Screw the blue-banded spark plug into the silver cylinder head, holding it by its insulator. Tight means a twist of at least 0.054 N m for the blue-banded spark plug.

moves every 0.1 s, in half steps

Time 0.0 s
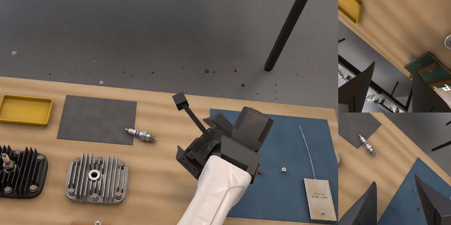C556 R533680359496582558567459562075 L377681377519585549411537472075

hold
R497500501499496497500
R493500503497488493500
R487498506492476486500
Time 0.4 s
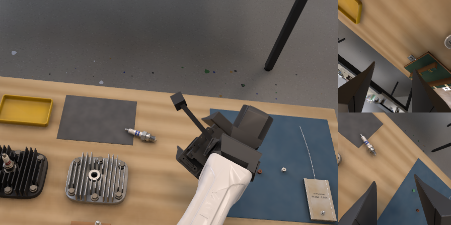C556 R532680360495582557563458566075 L377681377519585549411537472075

R480498509488462481500
R475500511485448475500
R471502513484436469497
R468502514480430467500
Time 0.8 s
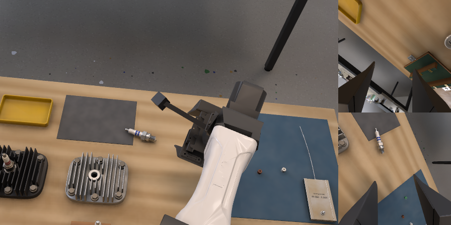C556 R527680362492588547529457586072 L377681377519585549411537472075

R470502515480426467495
R470504515482424468500
R470506515483424471494
R473506514483422471500
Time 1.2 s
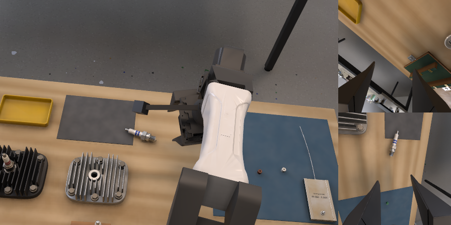C556 R522680365491594532477467592061 L377681377519585549411537472075

R474506512482422472494
R474508512483424474500
R474508512482422475494
R474508512483422478500
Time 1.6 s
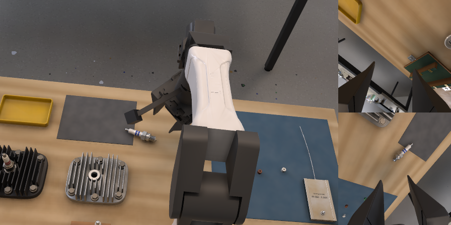C556 R517681367495598518431484570049 L377681377519585549411537472075

R476508513482422480495
R476510513482420480500
R477510512482422480495
R477510512481420481500
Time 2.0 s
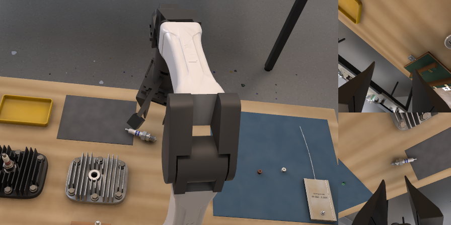C556 R512683370502600506404501528039 L377681377519585549411537472075

R476512513480422483495
R477512514479420485500
R478512513479420485500
R478514513479420485500
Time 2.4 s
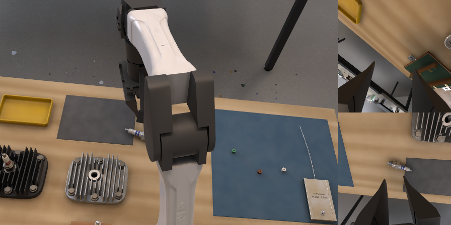C556 R508685372512599496404511476034 L377681377519585549411537472075

R480516514479420485500
R480518514479420488500
R481520512479420488497
R484524511478420487500
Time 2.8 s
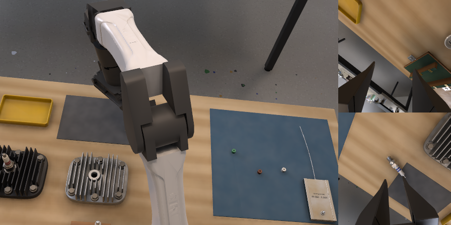C556 R504688374523597493425512435031 L377681377519585549412537472075

R487528511476422485500
R489532507475432487500
R492534505477446488500
R495534501482466491500
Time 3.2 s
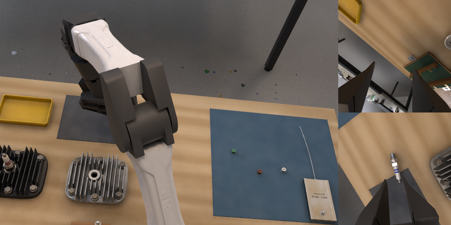C556 R502695376535593490464504407031 L377681377519585549411537472075

R497534501489484495500
R499528502
R499514502498498499500
hold
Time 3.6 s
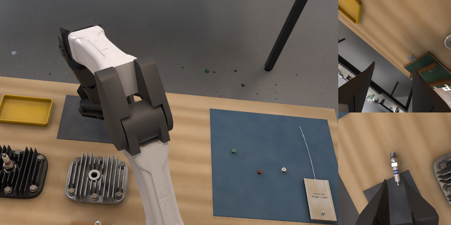C556 R502699376537592489468501405031 L377681377519585549411537472075

hold
R500504500
R503510499
R504516498498500499500
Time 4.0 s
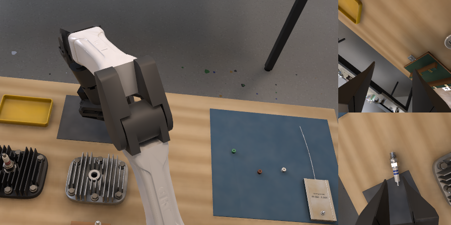C556 R502700375537592488468501405031 L377681377519585549411537472075

R502528497498502499500
R504536498
R504534498
R502526497
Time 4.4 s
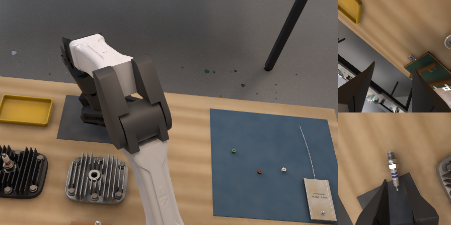C556 R503705375537592488467500405031 L377681377519585549411537472075

R501518498
R500512500500500500469
hold
hold
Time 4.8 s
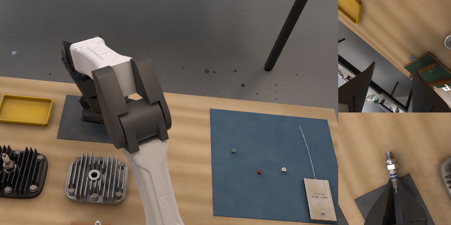C556 R503707375537592488467500405011 L377681377519585549411537472075

hold
hold
hold
R501488498
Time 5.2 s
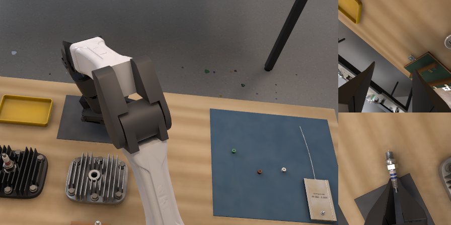C556 R503707375537592488467501405011 L377681377519585549411537472075

R498472496501502503500
R490452489507504519500
R479438480517506534500
R471432466525508551500
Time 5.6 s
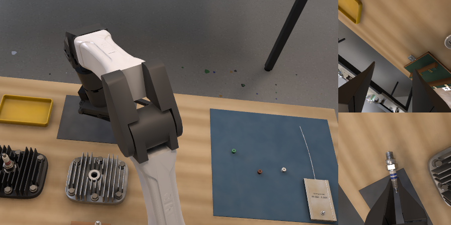C556 R500698373523597493464502407011 L377681377519585549412537472075

R465436458533510562500
R464446452536512568500
R462456451536512568500
R464462448536512568500
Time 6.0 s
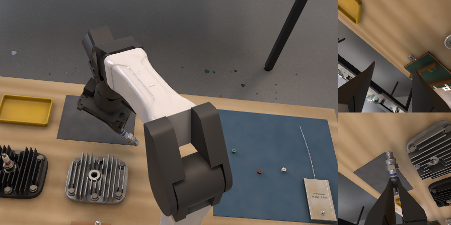C556 R493688364479597516456505411011 L377681377519585549411537472075

R463464445536512568500
R465468442536512568500
R465474442536512568500
R465482446537514569500
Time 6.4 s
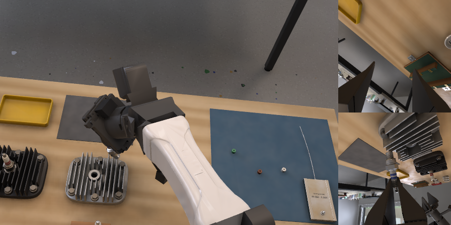C556 R486683353443572539446503416011 L377681377519585549411537472075

R466490451537512567500
R473498460530510555500
R479504469522506541500
R488510481515504525500
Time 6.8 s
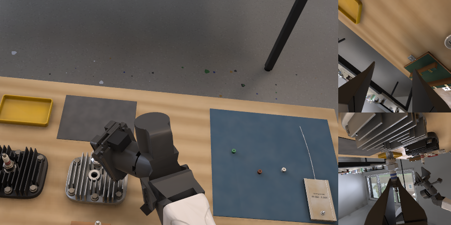C556 R482683346426542553441498419011 L377681377519585549411537472075

R493514489509502512500
R496512495
hold
hold
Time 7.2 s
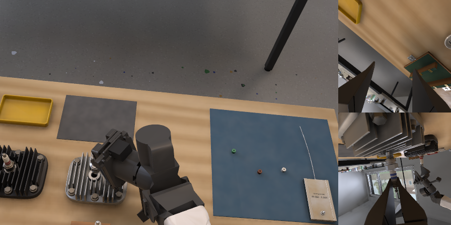C556 R481685345426539554441498420011 L377681377519585549411537472075

hold
R496502502501500503500
R493508503501500505500
R492512505
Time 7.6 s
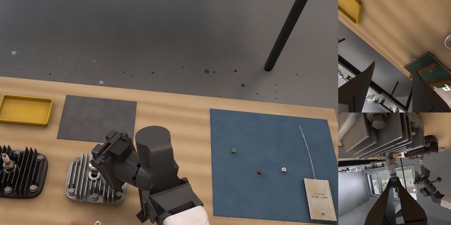C556 R481687345425538554440497420011 L377681377519585549411537472075

R492514505
hold
hold
hold
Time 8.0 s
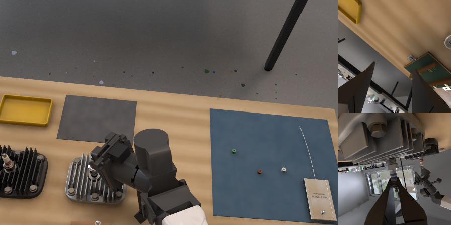C556 R480688345425538554441497420011 L377681377519585549411537472075

R499502502
R499508502
R499508502
R498504503
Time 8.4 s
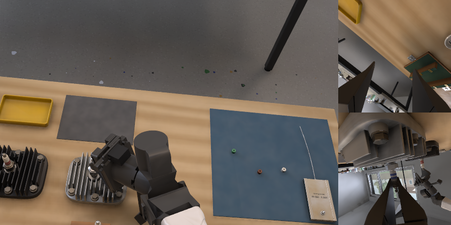C556 R480690345425538554440496420011 L377681377519585549411537472075

R496500502
hold
hold
R500500500500500500500
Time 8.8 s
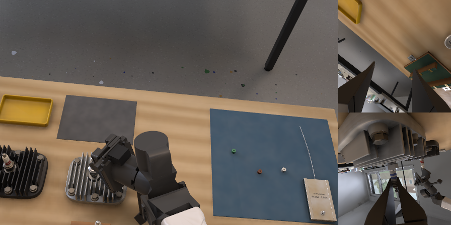C556 R480691345425538554440496420011 L377681377519585549411537472075

hold
hold
hold
R500500500
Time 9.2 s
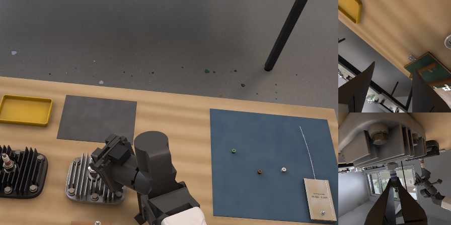C556 R480691345425538554440496420011 L377681377519585549411537472075

hold
hold
hold
R500500500
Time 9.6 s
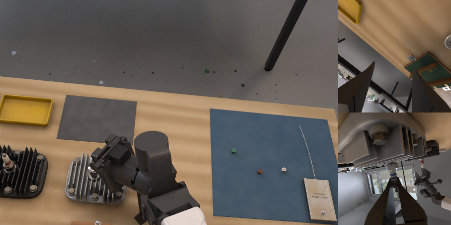C556 R480690345425538554440496420011 L377681377519585549411537472075

hold
hold
hold
R500500500500500500519
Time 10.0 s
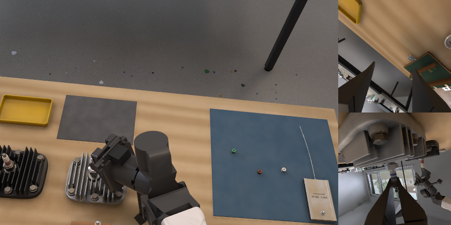C556 R481690345425538554440496420015 L377681377519585549411537472075

hold
hold
hold
hold
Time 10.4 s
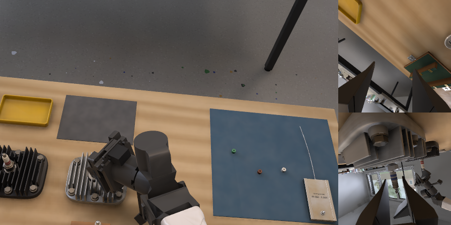C556 R481690345425538554440496420030 L377681377519585549411537472075

R498500499499494497500
R499500497495486492500
R499500497490474485500
R499502497486464477500
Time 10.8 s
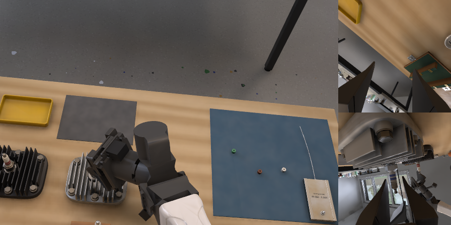C556 R480691345423545544449497414030 L377681377519585549411537472075

R499502497484452469500
R501502498485442463500
R501502498487434457500
R502502497491430453500
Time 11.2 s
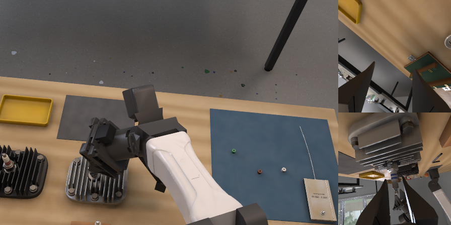C556 R481691345425565515479497402030 L377681377519585549411537472075

R502502497498426450500
R504502498504418444500
R504502498511416443500
R503502499519414446500
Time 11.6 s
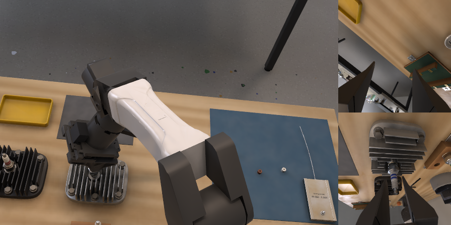C556 R481691344458589483535498406030 L377681377519585549411537472075

R503504499526414450500
R503504502532412454500
R503502502536410461500
R502502504538410469500
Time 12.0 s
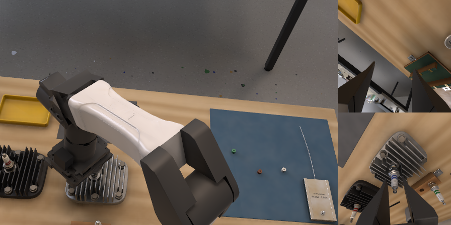C556 R482692344493599489580499440030 L377681377519585549411537472075

R501502503529424480500
R502500501518438490500
R500500500507462497500
R500500500
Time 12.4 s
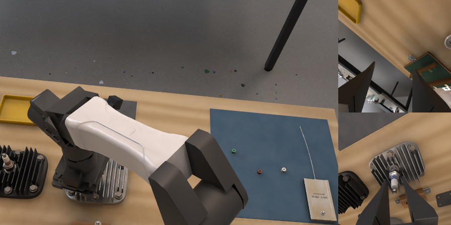C556 R482692345501600499596498471030 L377681377519585549411537472075

hold
hold
R501500503501542503479
R501500503502586504500
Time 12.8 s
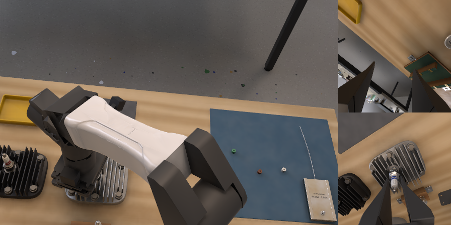C556 R482692345500600499590499457013 L377681377519585549411537472075

R501500503502618504500
R502500501501630503500
R500500500500636500500
R498500499500638500500
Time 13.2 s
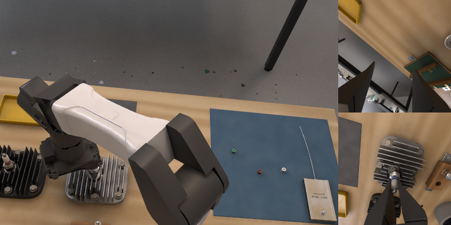C556 R482692345499600500529500404011 L377681377519585549411537472075

R498500499498638499500
R497500501498638499500
R497500501498636499500
R497500501500636500500
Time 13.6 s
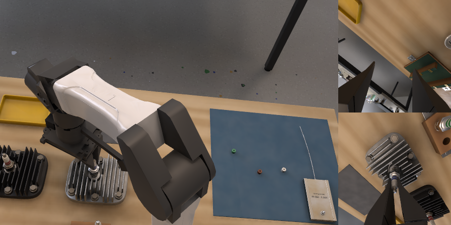C556 R482692345499600500443499418011 L377681377519585549411537472075

R498502503500636500500
R498502503499638502500
R500500504499638502500
R501500503500638500500
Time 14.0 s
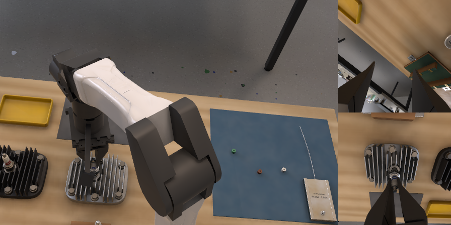C556 R481692345499600500400499493011 L377681377519585549411537472075

R500500504500638500500
R500500504500638500500
R501500503499638502500
R501500503499634502500
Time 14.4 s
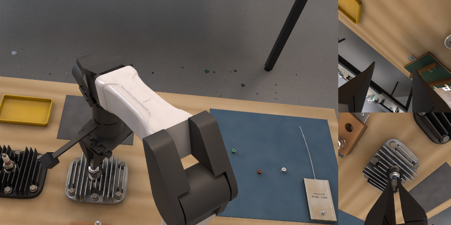C556 R481693345499600500432499573011 L377681377519585549411537472075

R501500503500630500500
R502498501498614499500
R503498502500574500500
hold
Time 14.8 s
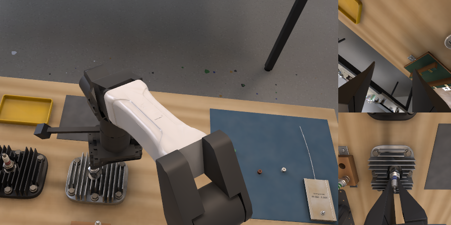C556 R481693345499600500488500599011 L377681377519585549411537472075

hold
R502498501500502500500
R500498500500496500510
R500498500500460500500
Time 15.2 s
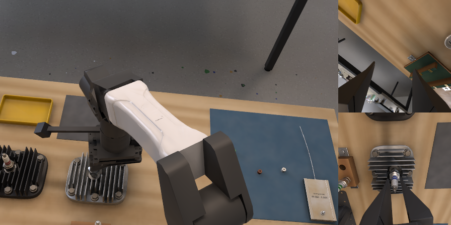C556 R481692345499600500488500599021 L377681377519585549411537472075

R500500500503420499500
R500502500503388499500
R500500500501372498500
R502500501501364498500
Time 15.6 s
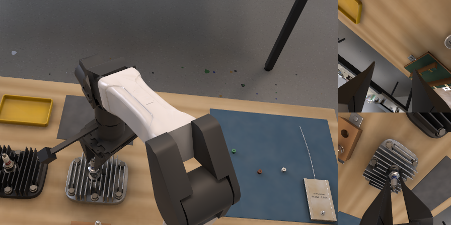C556 R481692345499600500424499565021 L377681377519585549411537472075

R503500499500362500500
R501502498502362501500
R500502500503362499500
R500500500503364499500
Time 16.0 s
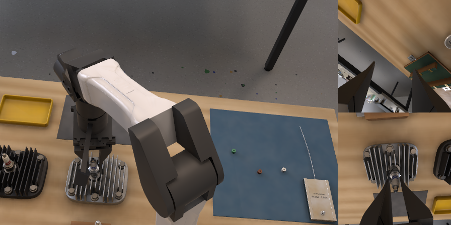C556 R481693345499600500402499481021 L377681377519585549411537472075

R500500500501364498500
R502500501501362498500
R502500501503362499500
R502500501502362501500
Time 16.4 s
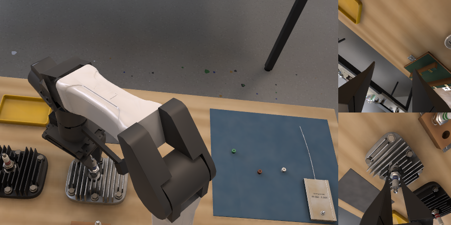C556 R482693345499600500453500412021 L377681377519585549411537472075

R502500501500364500500
R502500501501362498500
R502500501503362499500
R500500500502362501500
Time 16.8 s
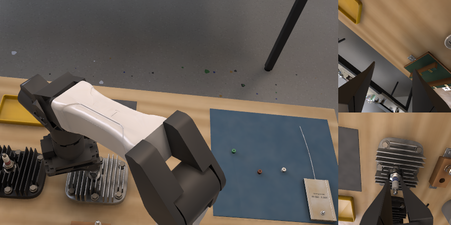C556 R482693345499600500528500404021 L377681377519585549411537472075

R500500500502364501500
R500500500503370499500
R498500499503394499488
R498500499500468500500
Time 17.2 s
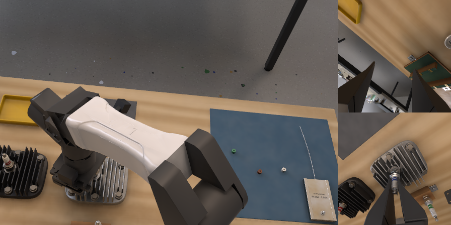C556 R482693345499600501591501460011 L377681377519585549411537472075

R499500497497546501500
R501500498497604501500
R501500498498628499497
R499500497498636499500
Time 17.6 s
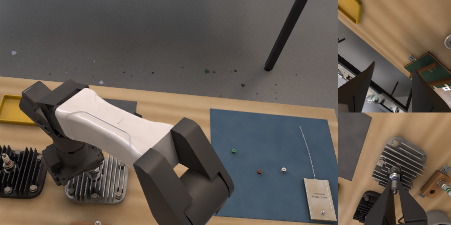C556 R482693345499600500549501413011 L377681377519585549411537472075

R498500496499636502500
R497500498499636502500
R496500500499636502500
R495500501497636501500
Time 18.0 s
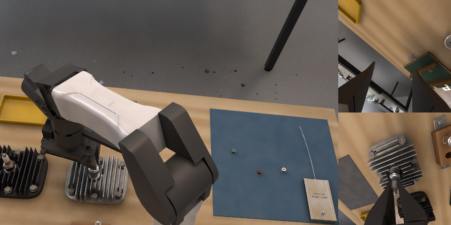C556 R482693344499600500464500407011 L377681377519585549411537472075

R495500504499640502500
R495500504499640502500
R497500505500638500500
R496500507500636500500
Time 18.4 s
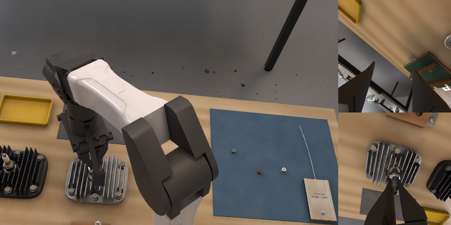C556 R482693344499600499404499470011 L377681377519585549411537472075

R498500508502638501500
R499500506502638501500
R500500507502636501500
R501500505501636498500
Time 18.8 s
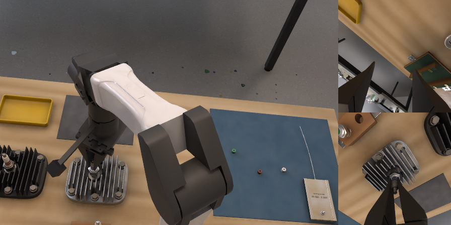C556 R481693345498600499418499557011 L377681377519585549411537472075

R503500507501636498500
R501500505500628500500
R502498504500616500500
R502498504500574500500
